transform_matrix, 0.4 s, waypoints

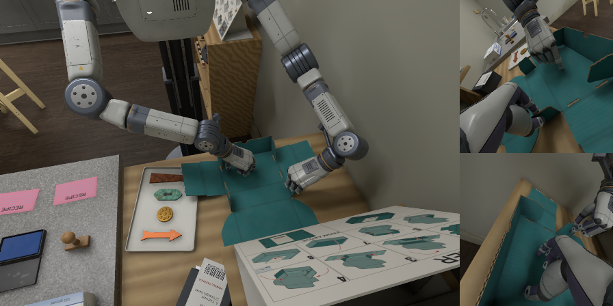R 461 145 17, 0 -1 -100, 26 97 -1, 42, tips 15 8 125, 15 88 125, 6 44 73, -10 41 65, -21 39 58. L 576 292 51, -1 -4 -100, -1 100 -4, 0, tips 15 -38 124, 17 -50 125, 6 -44 72, -10 -40 64, -21 -39 57. Base. Camera 899 -7 747, -57 15 -81, 23 97 2
right matrix: -0.967 0.255 -0.004 0.461 0.255 0.967 -0.007 0.145 0.002 -0.008 -1.000 0.017; gripper: 0.042; thumb: 0.015 0.008 0.125; index: 0.015 0.088 0.125; middle: 0.006 0.044 0.073; ring: -0.010 0.041 0.065; little: -0.021 0.039 0.058
left matrix: -1.000 -0.010 -0.006 0.576 -0.010 0.999 -0.037 0.292 0.006 -0.037 -0.999 0.051; gripper: 0.000; thumb: 0.015 -0.038 0.124; index: 0.017 -0.050 0.125; middle: 0.006 -0.044 0.072; ring: -0.010 -0.040 0.064; little: -0.021 -0.039 0.057
base: 0.000 0.000 0.000

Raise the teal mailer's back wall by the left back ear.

right matrix: -0.966 0.256 -0.018 0.460 0.257 0.965 -0.051 0.139 0.005 -0.054 -0.999 -0.003; gripper: 0.048; thumb: 0.015 0.004 0.125; index: 0.015 0.090 0.125; ring: -0.010 0.041 0.064; little: -0.022 0.039 0.058
left matrix: -1.000 -0.014 0.026 0.575 -0.015 1.000 -0.017 0.292 -0.026 -0.018 -1.000 0.053; thumb: 0.017 -0.059 0.116; index: 0.020 -0.030 0.116; middle: 0.006 -0.044 0.067; ring: -0.010 -0.040 0.059; little: -0.020 -0.040 0.055
